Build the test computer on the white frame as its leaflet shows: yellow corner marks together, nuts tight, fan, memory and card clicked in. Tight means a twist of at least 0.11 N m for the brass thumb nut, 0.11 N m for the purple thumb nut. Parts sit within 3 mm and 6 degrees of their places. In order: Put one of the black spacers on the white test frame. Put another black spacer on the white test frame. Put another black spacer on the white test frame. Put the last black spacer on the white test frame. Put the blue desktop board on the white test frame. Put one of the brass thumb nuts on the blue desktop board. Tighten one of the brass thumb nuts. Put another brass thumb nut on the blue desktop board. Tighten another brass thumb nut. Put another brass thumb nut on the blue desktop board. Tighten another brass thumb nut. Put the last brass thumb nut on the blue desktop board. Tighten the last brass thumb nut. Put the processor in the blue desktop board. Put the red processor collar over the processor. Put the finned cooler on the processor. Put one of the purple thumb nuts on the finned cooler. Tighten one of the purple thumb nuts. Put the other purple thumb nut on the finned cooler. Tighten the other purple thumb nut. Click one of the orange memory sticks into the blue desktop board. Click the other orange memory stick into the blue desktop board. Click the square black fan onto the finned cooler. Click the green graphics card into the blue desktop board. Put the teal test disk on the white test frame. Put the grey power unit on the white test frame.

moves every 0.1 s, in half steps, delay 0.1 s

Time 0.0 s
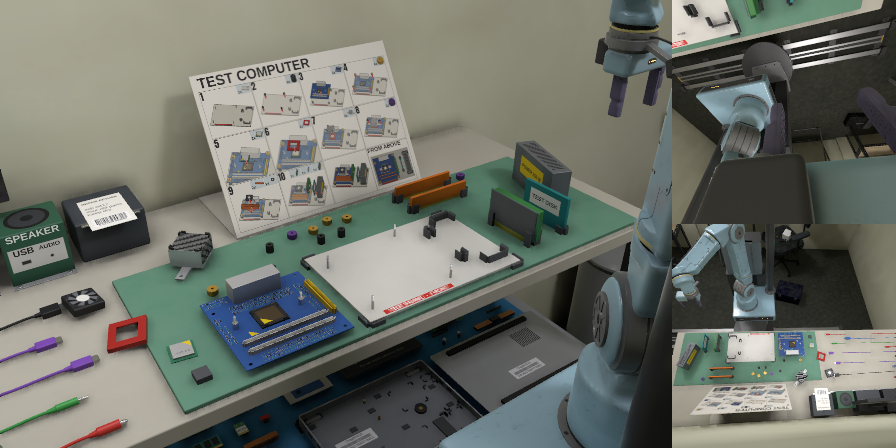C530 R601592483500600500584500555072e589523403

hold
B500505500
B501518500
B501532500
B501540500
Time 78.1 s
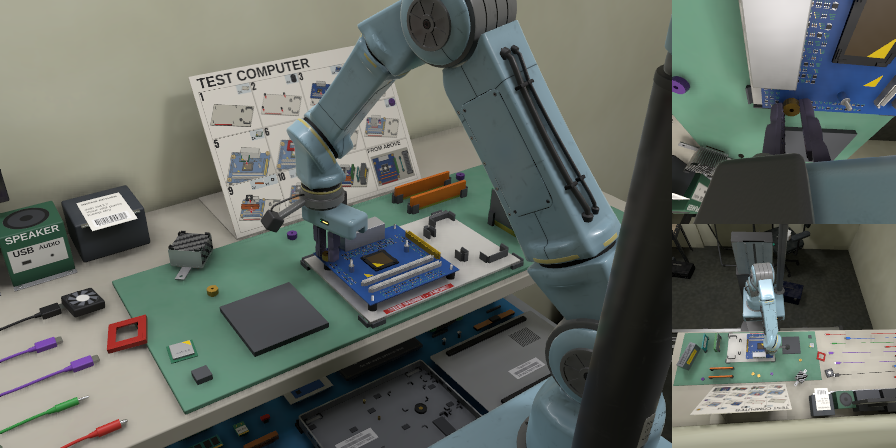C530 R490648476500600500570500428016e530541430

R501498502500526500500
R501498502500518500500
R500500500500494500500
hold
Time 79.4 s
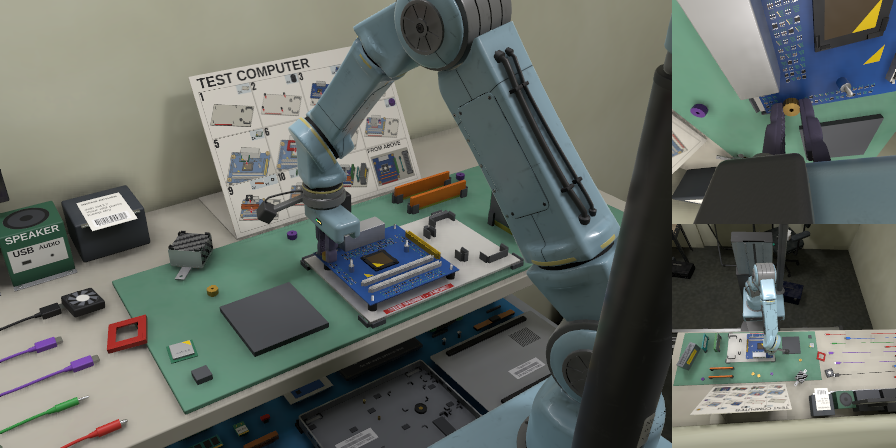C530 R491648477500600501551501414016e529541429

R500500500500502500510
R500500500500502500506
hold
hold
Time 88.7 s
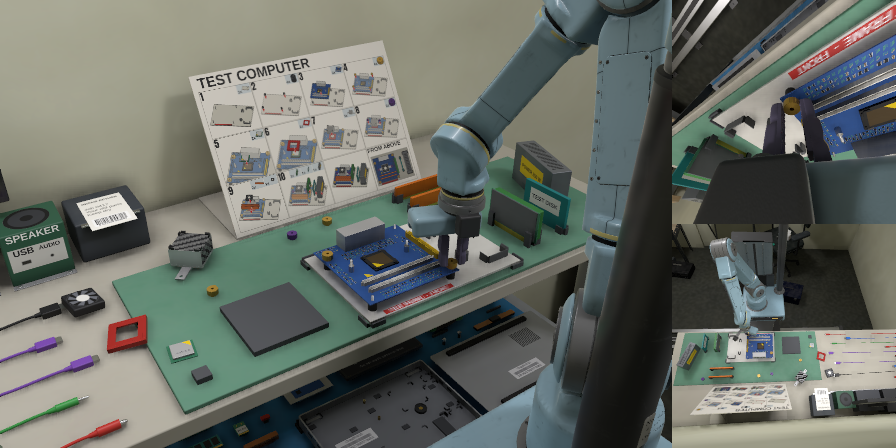C530 R543646467499600500401499483016e581532431

R499500496499558502500
R499500496499582502500
R498500493500600500500
R495500495500608500500
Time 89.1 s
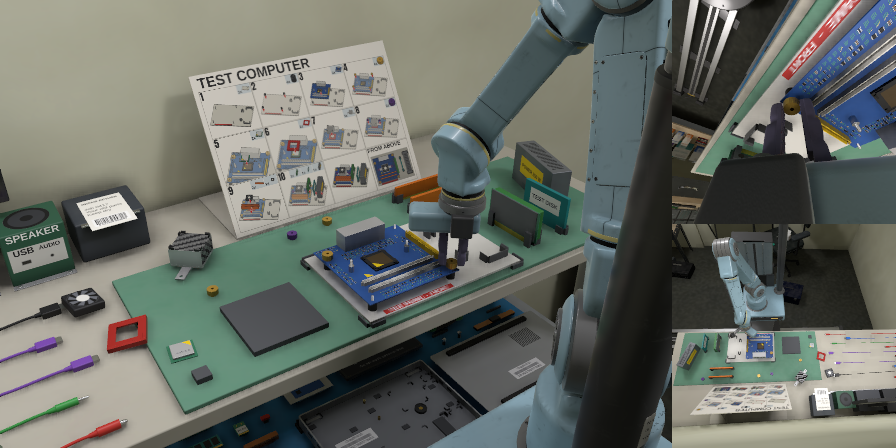C530 R543646466499600500402499522016e578531430

R495500495500608500500
R495500497500608500500
R493500496500608500500
R492500498501608498500
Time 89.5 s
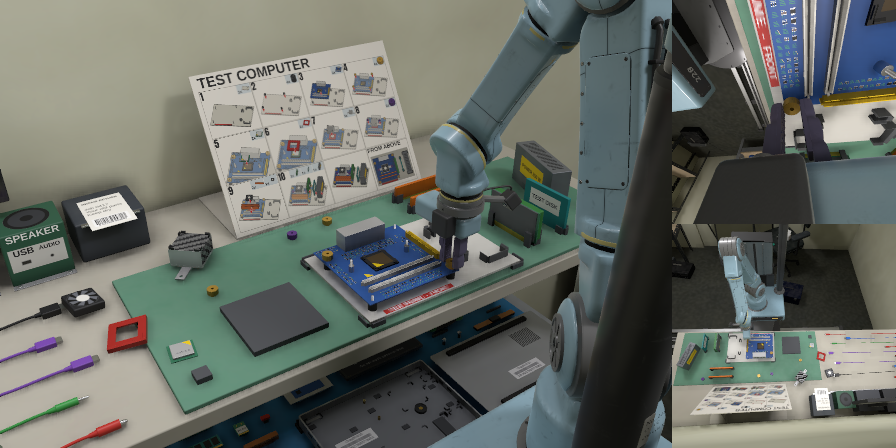C530 R542646465499600500460500592016e571529426

R492500500501608498500
R491500502500610500500
R493500502500608500500
R493500504500608500500
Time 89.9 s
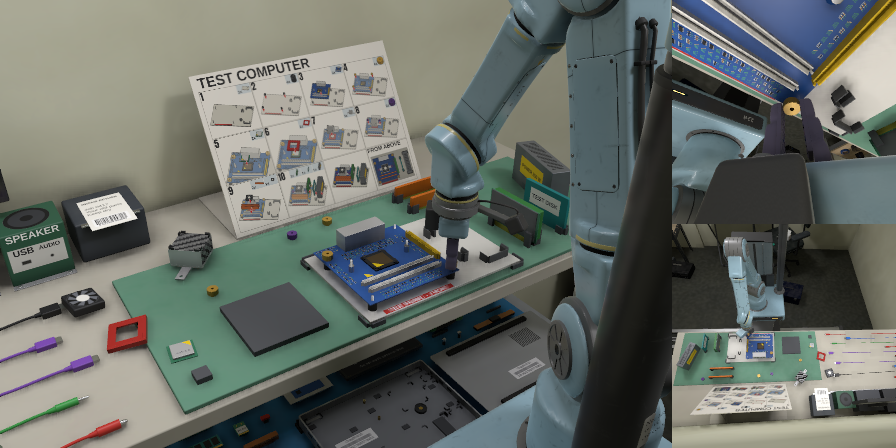C530 R540646465499600500541500591016e566529424

R495500505500606500500
R496500507500608500500
R496500507500610500500
R498500508500608500500
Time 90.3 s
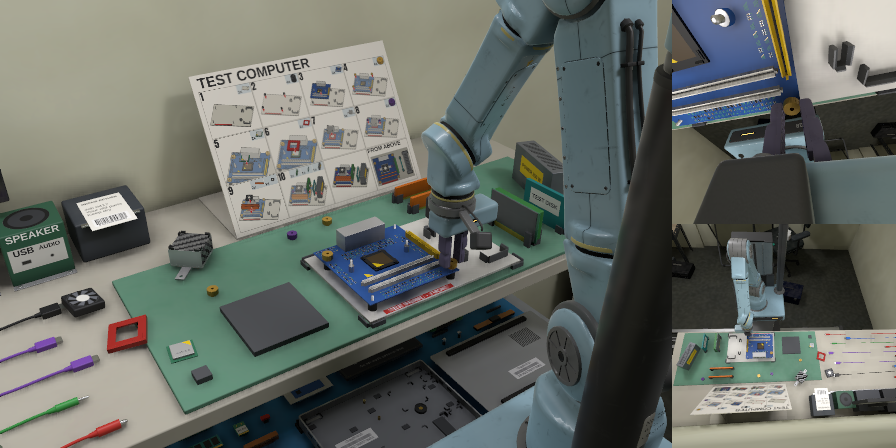C530 R539646466500600500595500532016e562529424

R500500508500608500500
R500500508500608500500
R502500507500606500500
R504500507500608500500
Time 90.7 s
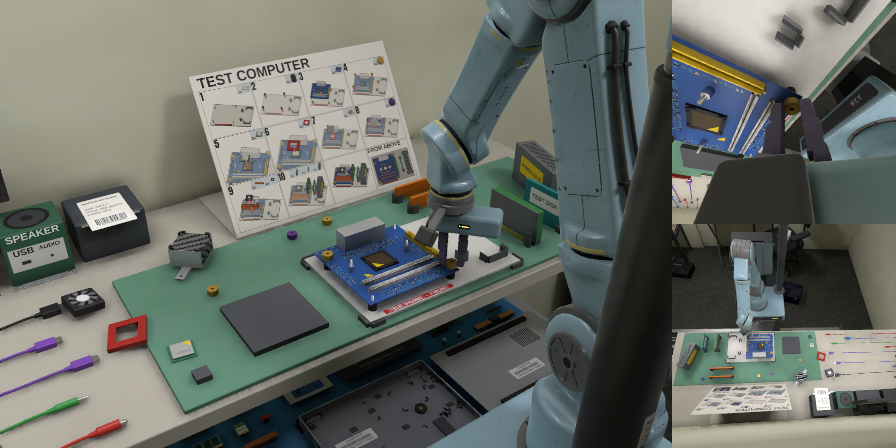C530 R539646468500600500588500452016e559529423

R505500505500610500500
R505500503500610500500
R506500502500608500500
R506500502500606500500
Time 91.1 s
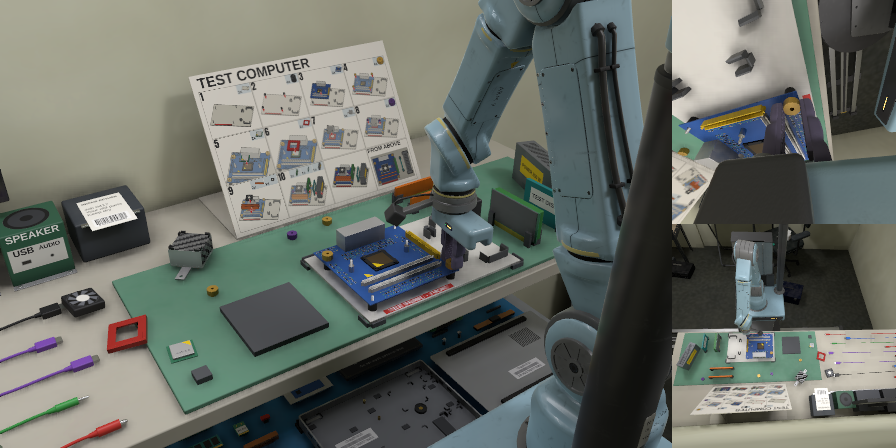C530 R541646469501600500523500403016e555530422

R506500500500602500500
R504500499499572502500
R502500501499538502500
R500500500500524500500
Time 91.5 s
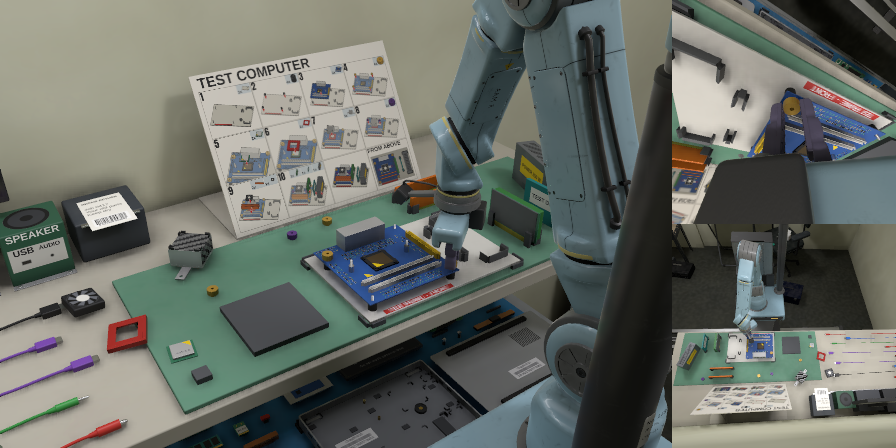C530 R542646469500600500463500407016e553530421

R500500500500522500500
R500500500500520500500
R500500500500518500500
R500500500500512500500
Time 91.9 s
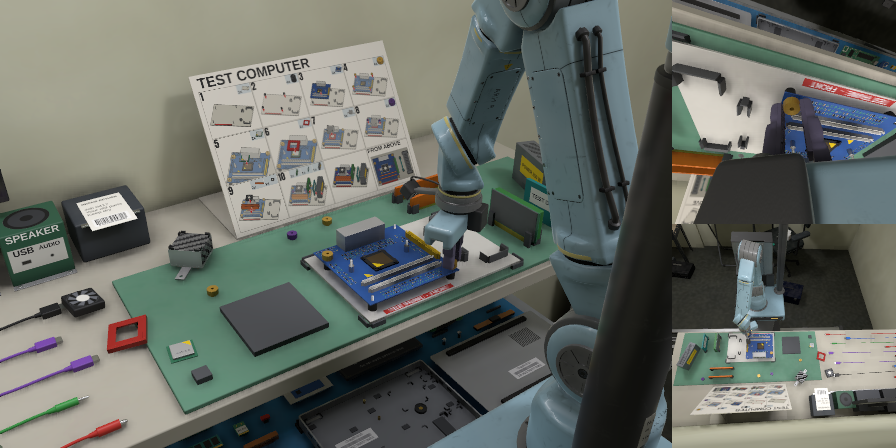C530 R542646469500600500446500416016e552530420

hold
hold
R499500502502500501510
R501500504502496501506
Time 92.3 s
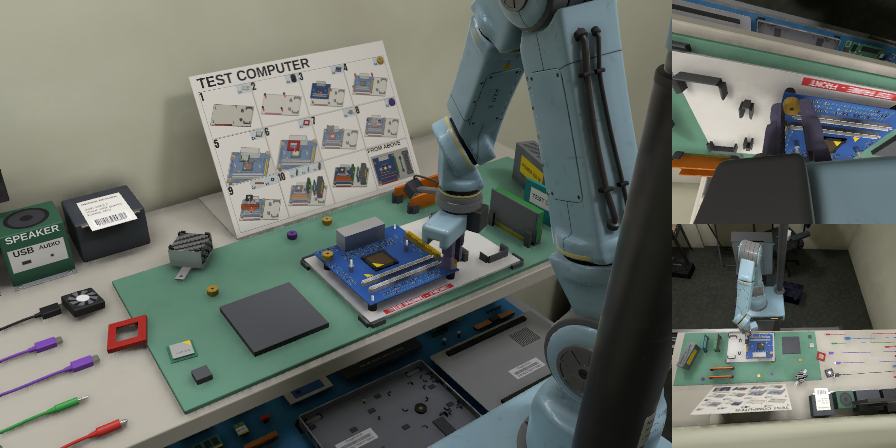C530 R542646469500600500443500418016e552530420

R499500504500472500500
R497500503500444500500
R495500505500418500500
R491500502500400500500
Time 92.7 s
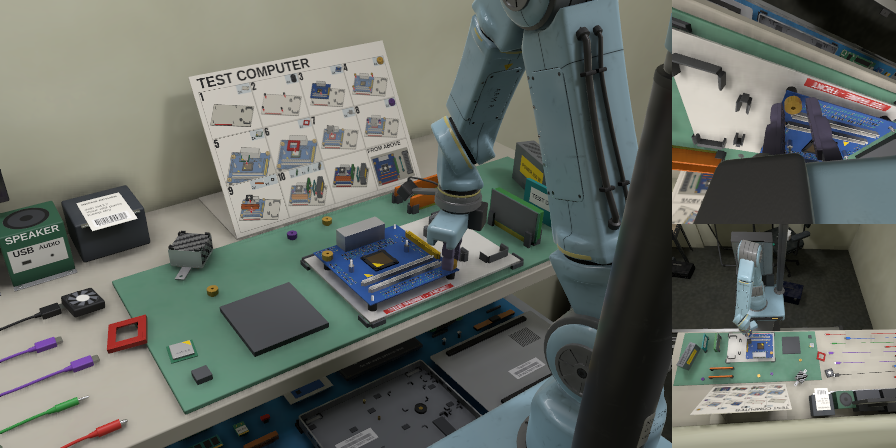C530 R542646470500600501469501405022e554530421

R490500499500394500500
R490500497500392500500
R491500496500390500500
R491500494500390500500
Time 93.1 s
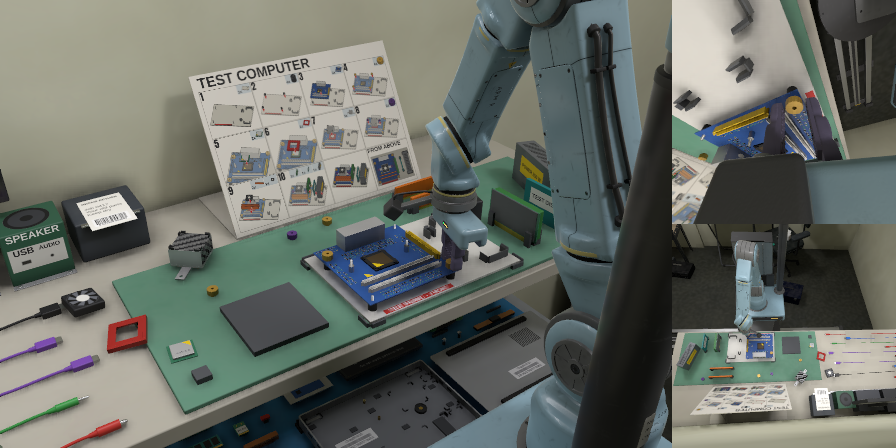C530 R540646470500600500538500408022e556530422

R494500492500390500500
R494500492500392500500
R496500491500394500500e521498506
R499500489500392500500
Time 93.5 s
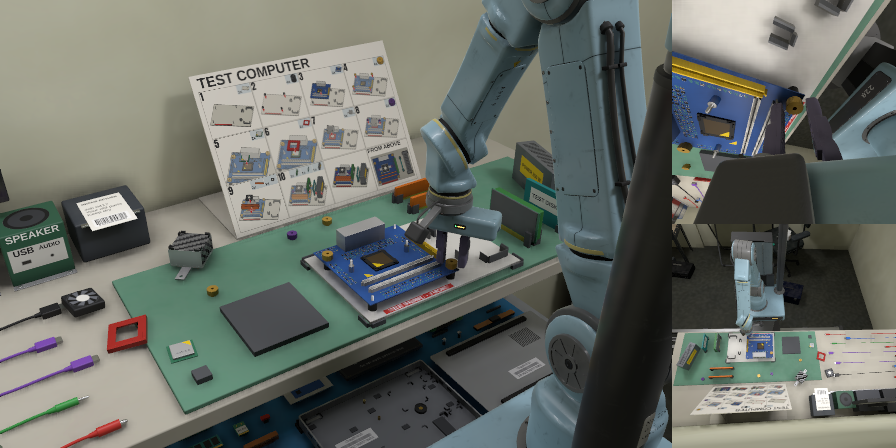C530 R538646468500600500597500477022e561529424

R503500490502392501500
R503500490502390501500
R506500491500394500500
R508500492500392500500
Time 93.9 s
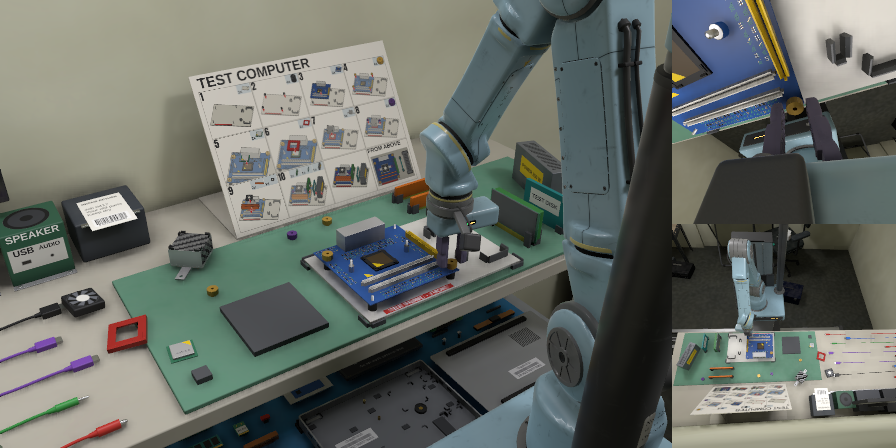C530 R538646466499600500588500548022e564529424

R508500492500390500500
R509500496500392500500
R511500499500394500500
R511500499500392500500
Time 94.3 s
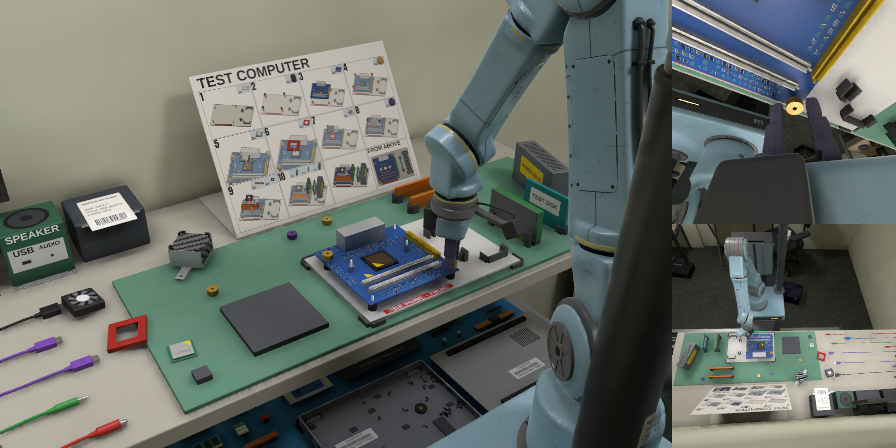C530 R540646464499600500524500597022e568529424

R510500501500390500500e529502509
R509500504500390500500
R509500506500390500500
R506500508500392500500
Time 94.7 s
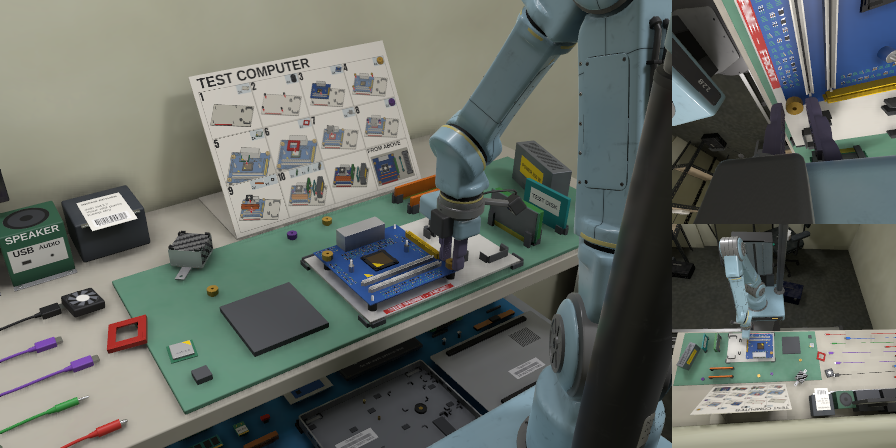C530 R542646465499600500436500577022e574529427

R506502510499392502500
R504500509499396502500
R500500508500408500500
R498500508500432500488
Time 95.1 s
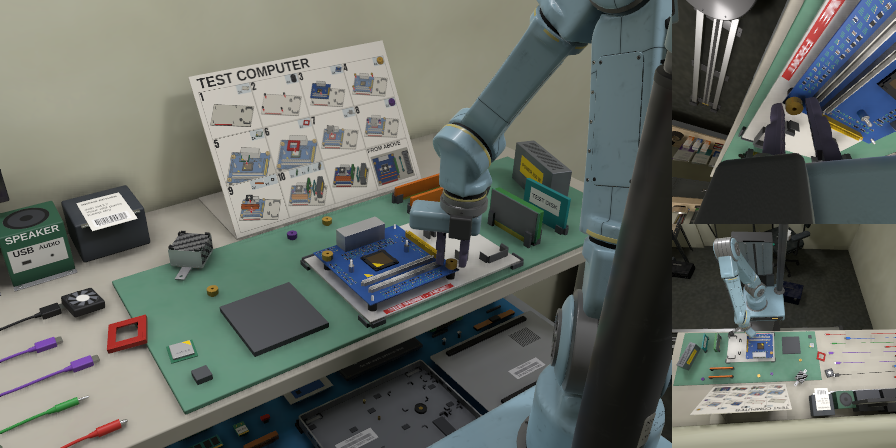C530 R543646466499600500401499516022e579531429

R497500505500462500500
R498500501500492500500
R499500496500528500500
R500500494500556500500
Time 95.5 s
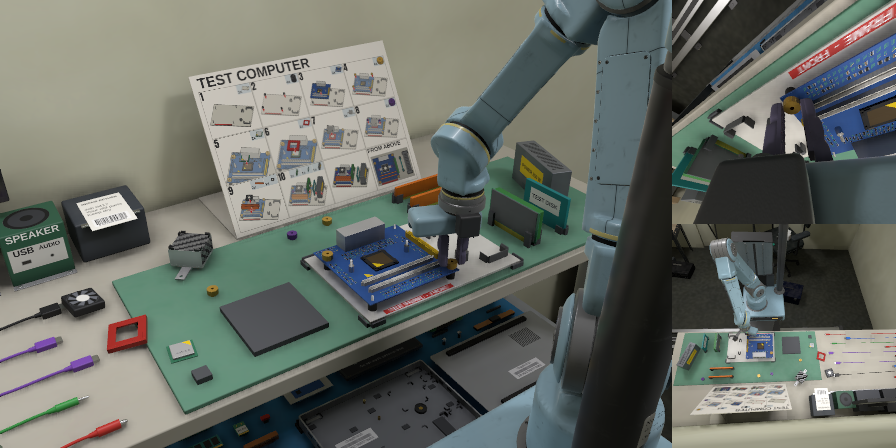C530 R543646467499600500401499487017e580531431

R500500494500582500500
R498500493500600500492
R498500493500606500500
R495500495500608500500
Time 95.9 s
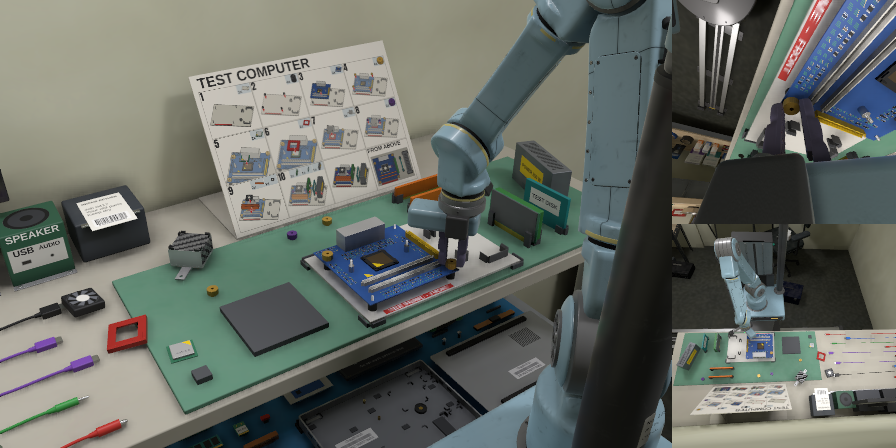C530 R542646466499600500414499551016e575530428

R495500495500608500500
R493500496500608500500
R492500498500610500500
R492500498498608499500
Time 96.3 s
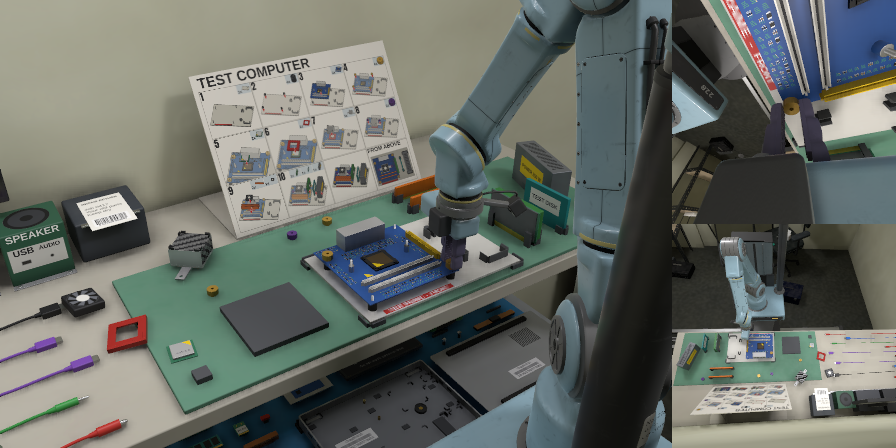C530 R541646465499600500479499598016e570529425

R492500500498610499500
R493500502500608500500
R493500504500610500500
R495500505498606499500
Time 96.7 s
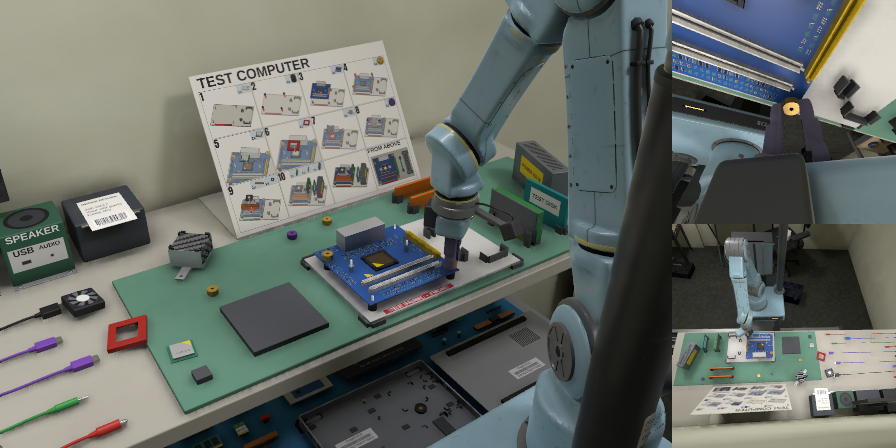C530 R540646465499600501559500581016e565529424

R495500505498608499500
R496500507498610499500
R498500508500608500500
R498500508500608500500
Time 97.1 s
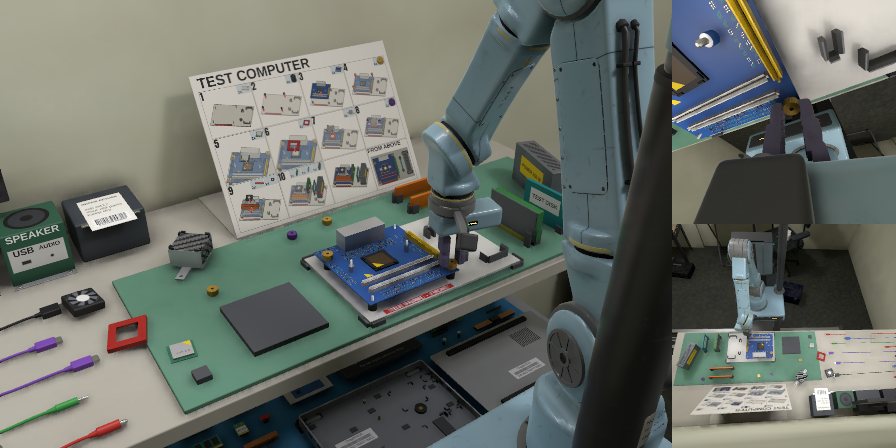C530 R539647467500600500599500511016e561529423

R500500508500610500500
R502500507500606500500
R502500507500608500500
R505500505500610500500
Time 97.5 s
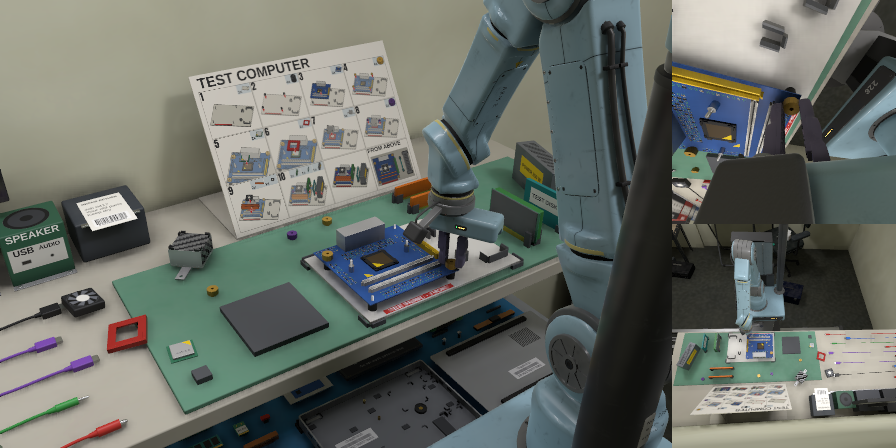C530 R539647468500600501582500443016e559529423

R505500505500610500500
R505500503500608500500
R506500502499608502500
R506500500499602502500
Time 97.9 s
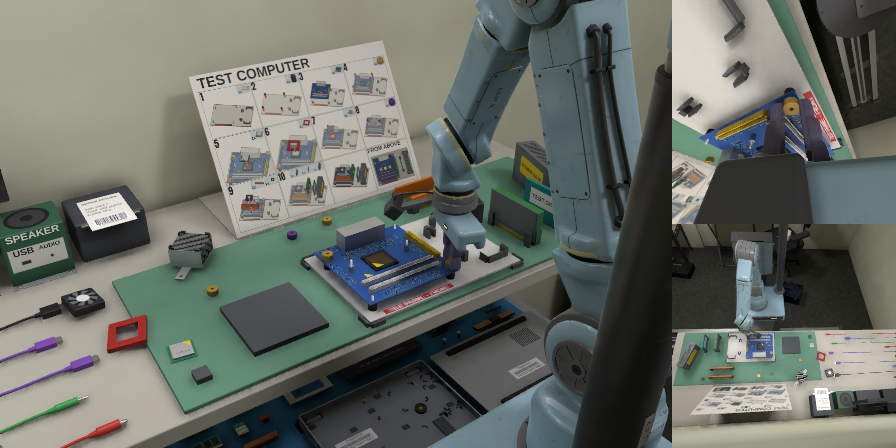C530 R541647469500600501502501400016e554530421

R504500501500570500500
R502500501500538500500
R500500500500524500500
R500500500500522500500
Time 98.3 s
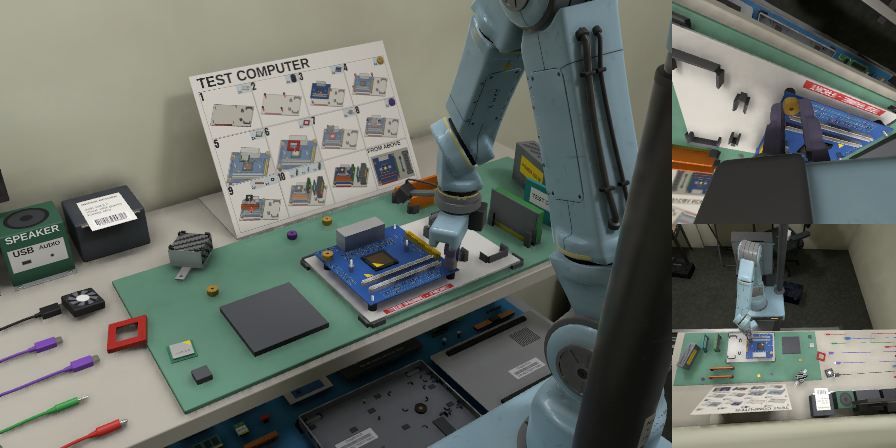C530 R542647469500600500456500410016e552530420

R500500500500520500500
R500500500500518500500
R500500500500512500500
hold
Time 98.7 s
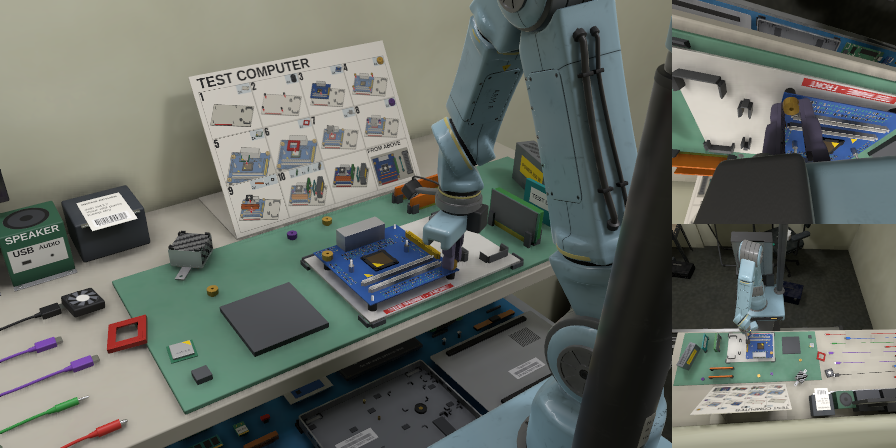C530 R542647469500600500443501418016e552530420

hold
R499500502500498500510
R501500504500494500506
R500500506500472500500
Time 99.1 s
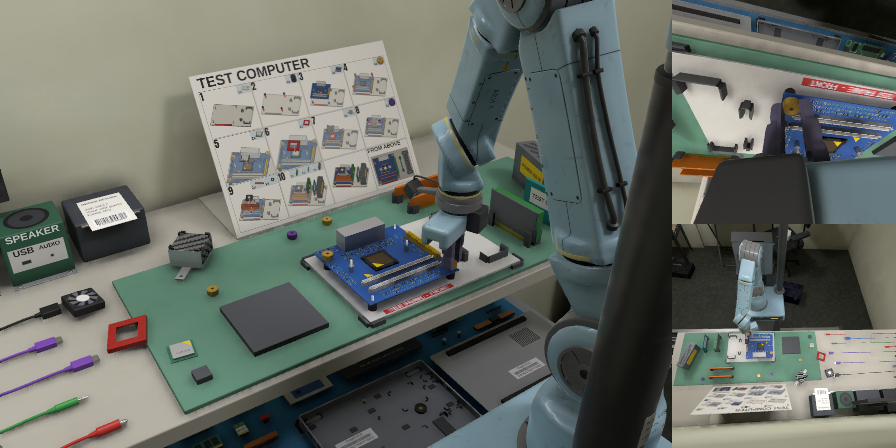C530 R542646469500600501443501418019e552530420

R497500503500444500500
R493500502500418500500
R491500502500400500500
R490500499500394500500
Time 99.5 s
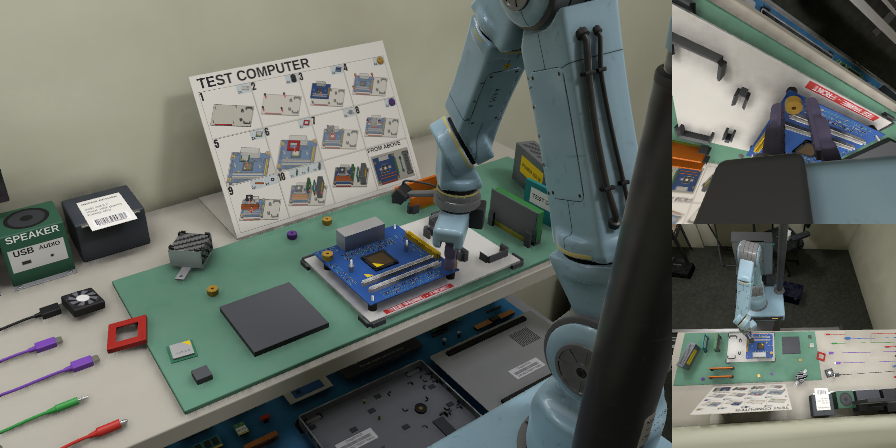C530 R542646470500600501478501402022e553530421

R490500497500392500500
R491500496500392500500e522500510
R491500494500390500500
R494500492500392500500
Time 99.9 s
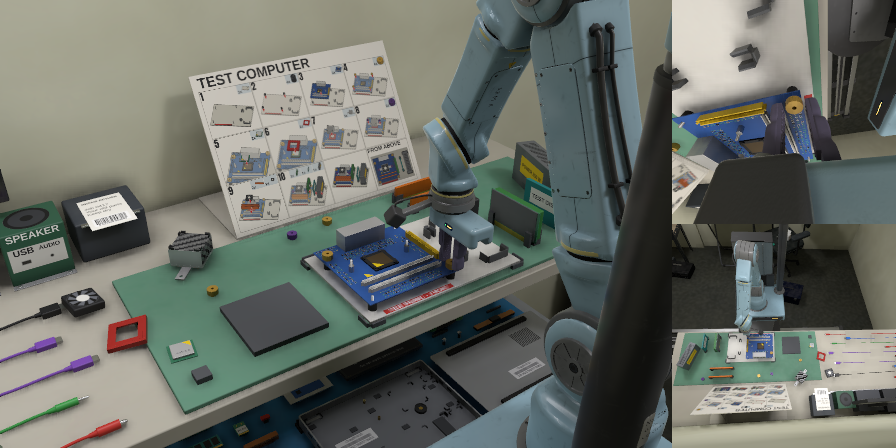C530 R539647469500600500565500424022e558529423

R494500492500392500500
R498500491500392500500
R501500490500392500500
R501500490500392500500
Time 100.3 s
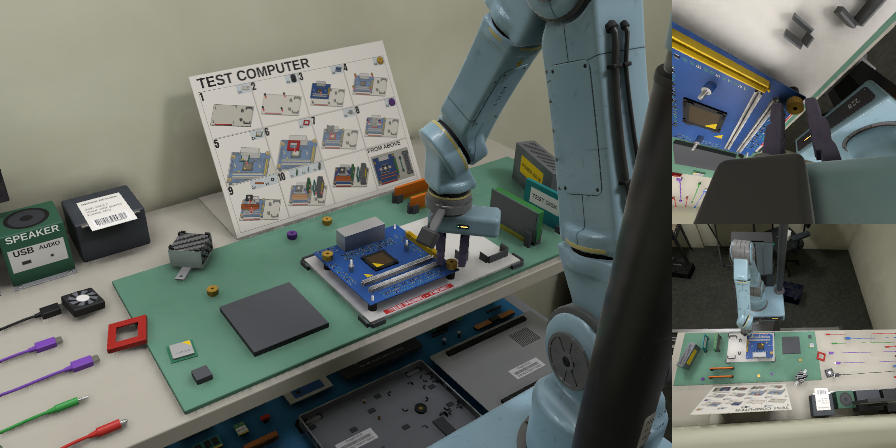C530 R538647467500600500600500497022e561529424

R503500490500390500500
R504500491500392500500
R506500491500392500500
R510500494500392500500
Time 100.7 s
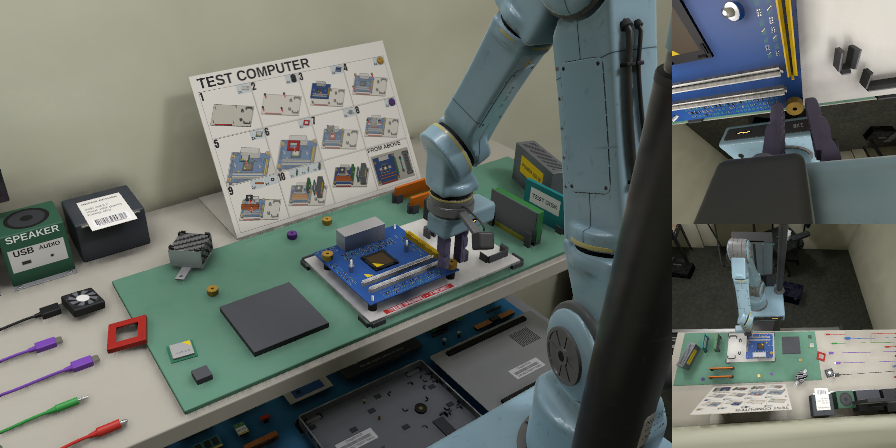C530 R539647465500600500569500572022e565529424

R511500497500392500500
R511500499500392500500
R511500499500392500500e529502509
R510500501500392500500
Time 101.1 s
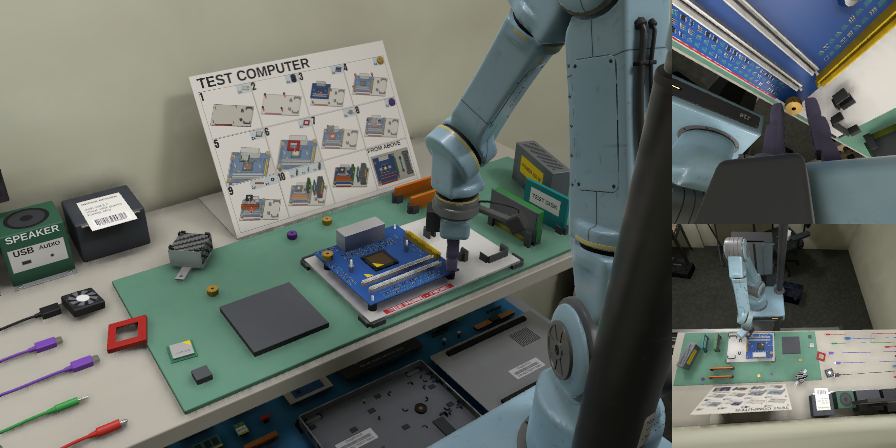C530 R541647464500600500493500600022e570529425

R509500504499394502500
R507500506499390502500
R508500508500392500500
R506500510500392500500
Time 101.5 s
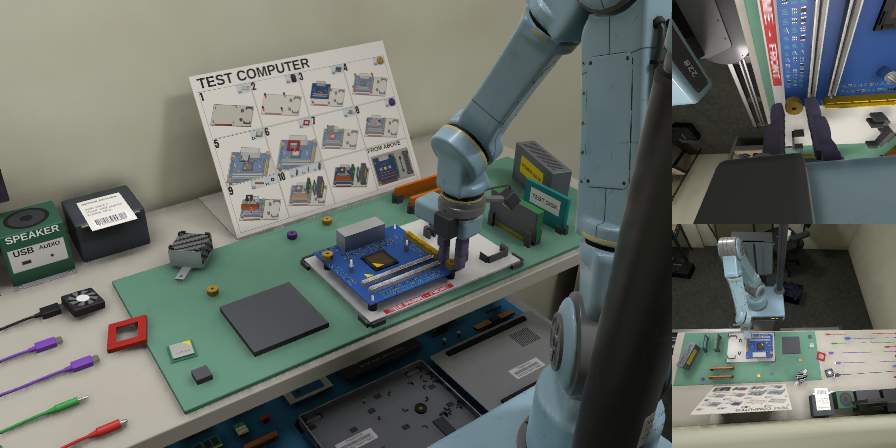C530 R543646465499600500429499570022e574529427

R504500509500396500500
R500502508500408500500
R496500507500432500489
R497500503500464500500
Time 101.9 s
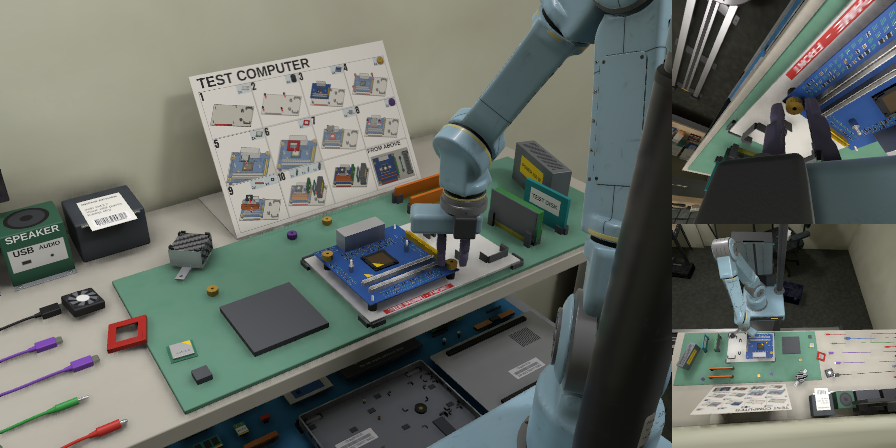C530 R543647467499600500400499493022e581531431

R498500499500494500500
R501500498500526500500
R502500494500556500500
R500500494500584500493
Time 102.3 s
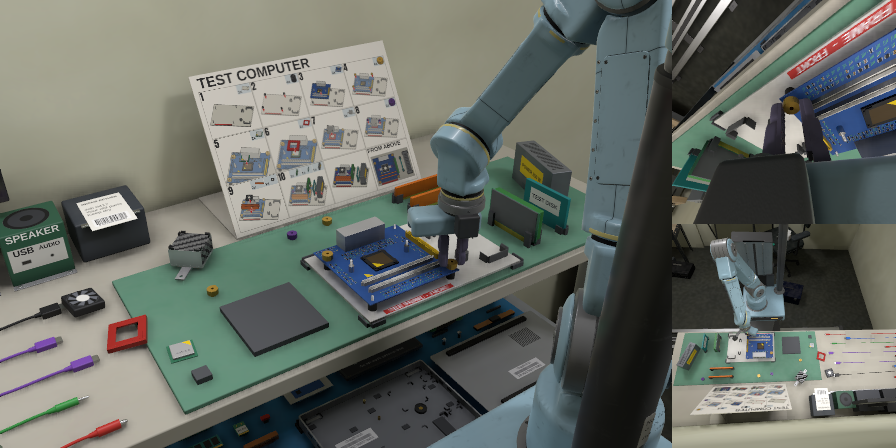C530 R543646467499600500400499497016e579531431

R498500491498602499500
R496500491500606500500
R496500493500610500500
R493500494500610500500
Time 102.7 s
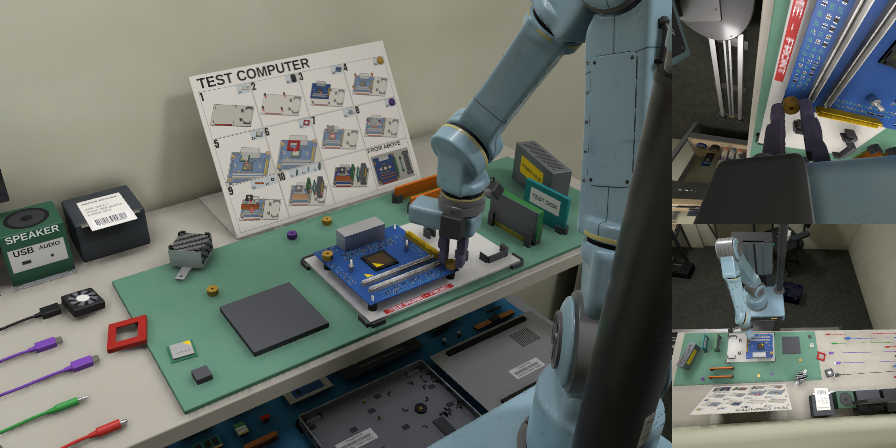C530 R542647466499600500426499567016e574530427

R493500496500608500500
R490500497500608500500
R490500497500608500500
R490500499500608500500
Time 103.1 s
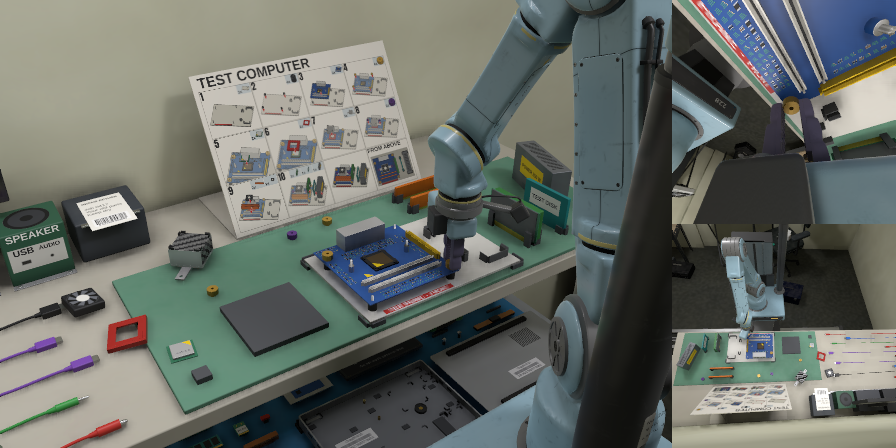C530 R541647465499600500500500600016e568529425

R491500502500608500500
R491500504500608500500
R492500506500610500500
R494500507500608500500
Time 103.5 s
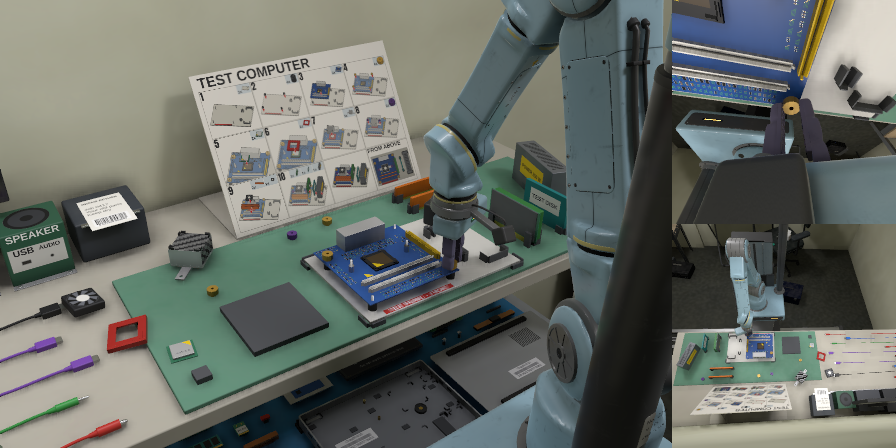C530 R540647465500600500567500575016e565529424

R496500509500610500500
R496500509500608500500
R497500510500608500500
R500500508500606500500
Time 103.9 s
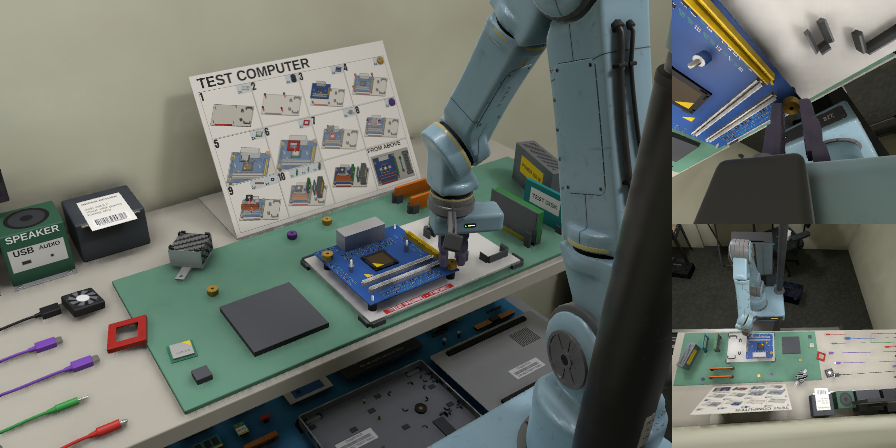C530 R539647467500600500600500491016e560529423

R502500509500610500500
R504500507500610500500
R504500507500608500500
R507500506500606500500
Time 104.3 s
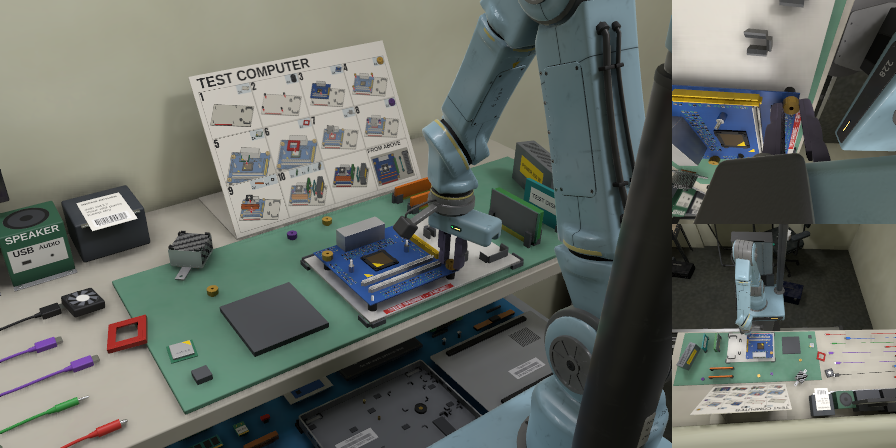C530 R540647468500600500567500426016e557529423

R507500504500608500500
R508500502500610500500
R508500500500606500500
R506500500500588500500
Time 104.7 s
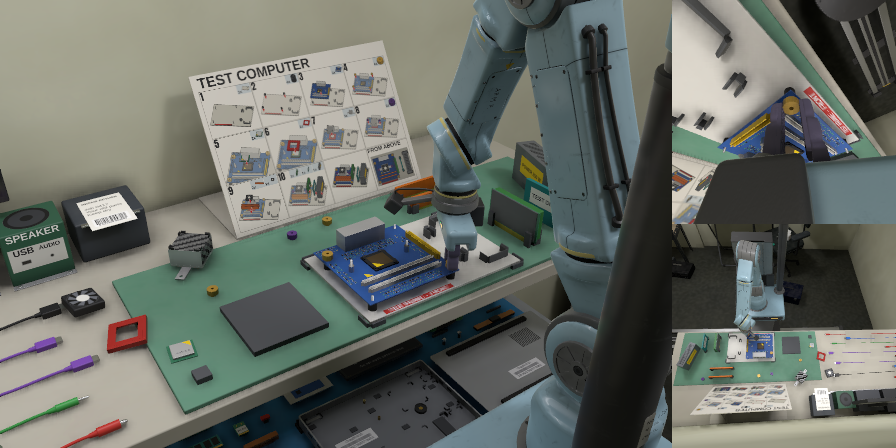C530 R541647469500600500491500400016e554530422

R504500499500566500500
R502500499500540500500
hold
hold
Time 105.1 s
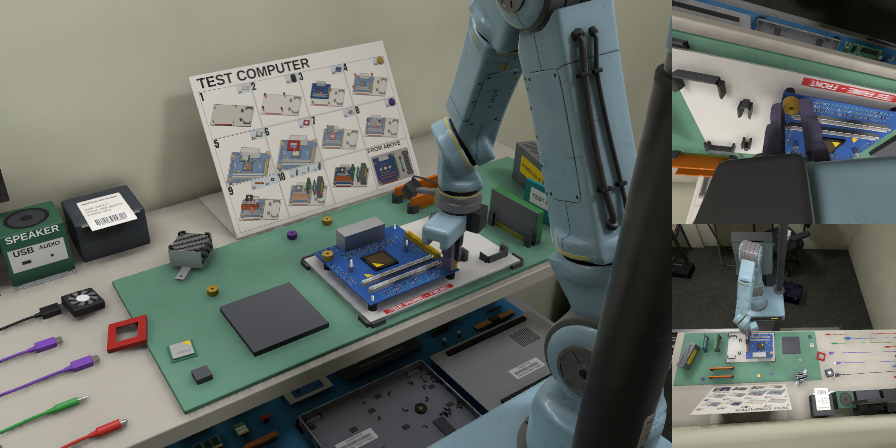C530 R542647469500600500442500418016e552530420

R502500501500500500510
R501500502500494500506
R501500504500472500500
R497500505500444500500
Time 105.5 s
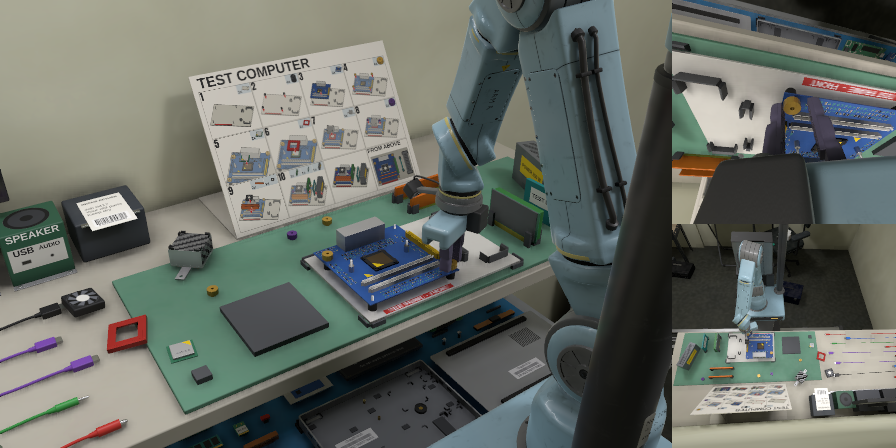C530 R542647469500600500443500418026e552530420

R493500504500418500500
R491500502500400500500
R490500499500394500500
R490500497500392500500
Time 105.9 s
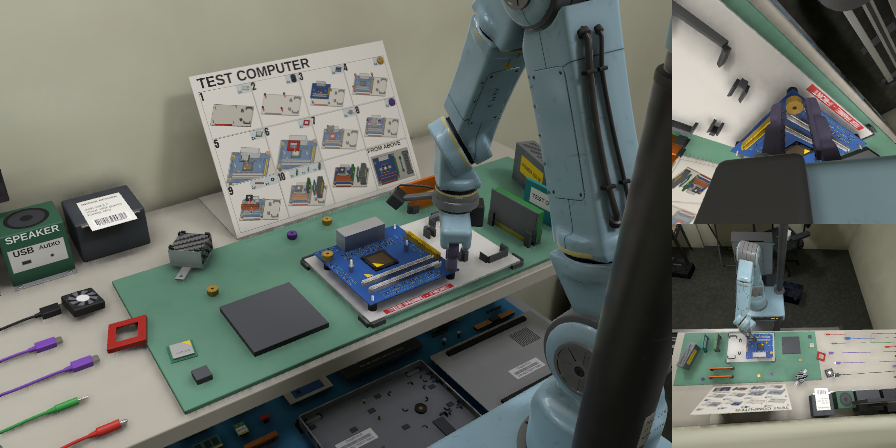C530 R541647470500600500498500400022e554530422

R491500496500392500500e521498507
R491500494500392500500e523498506
R494500492500394500500
R494500490500392500500
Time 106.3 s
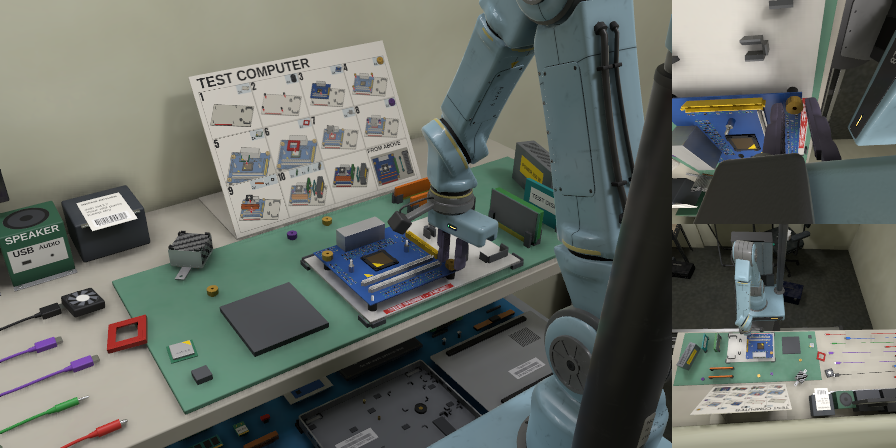C530 R539647469500600500580500439022e559530424

R496500491500392500500
R498500491500392500500
R501500490500390500500
R504500491500394500500
